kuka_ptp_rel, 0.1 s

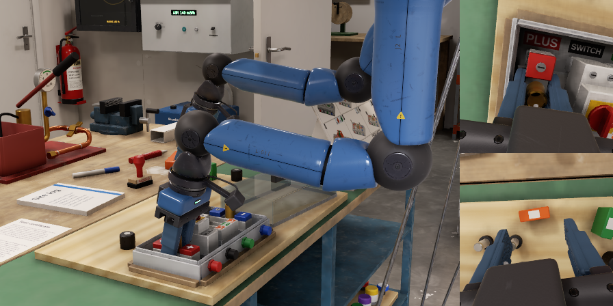R joints -11 27 72 -1 -77 2, 665 -111 110, 37 5 -93, 14 -99 0, 65. L joints 14 -8 109 3 -87 -14, 427 289 53, 25 0 -97, 1 -100 0, 26. Torso joints 745. Base. Camera -200 1155 498, 49 -83 -25, -86 -51 -1

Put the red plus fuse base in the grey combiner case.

R: PTP_REL {A1 0.02, A2 -0.06, A3 0.14, A4 0.02, A5 -0.07, A6 -0.02}
L: PTP_REL {A1 -0.07, A2 -0.10, A3 0.12, A4 -0.02, A5 0.00, A6 0.06}
L: GRIP(0.0)
